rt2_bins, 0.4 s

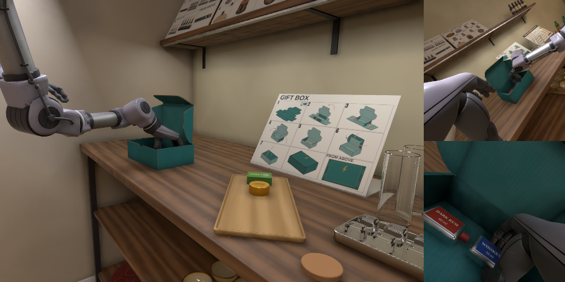R 561 -284 22, 11 -5 -99, 90 -43 12, 45, tips 15 16 124, 23 76 126, 5 76 125, -13 75 122, -33 70 109. L 395 140 208, 25 -36 -90, -51 74 -44, 96, tips 15 12 123, 26 -106 124, 5 -107 126, -16 -106 122, -40 -103 103. Base. Camera -286 -837 266, 90 40 -18, 41 -91 1

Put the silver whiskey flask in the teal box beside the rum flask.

0 128 128 128 128 128 128 104 128 122 128 128 133 128 128 134 128 127 133 128 126 136 128 128 128 128 128 128 128 0 128 128 128 128 128 128 128 128 128 128 128 128 128 128 128 128 128 128
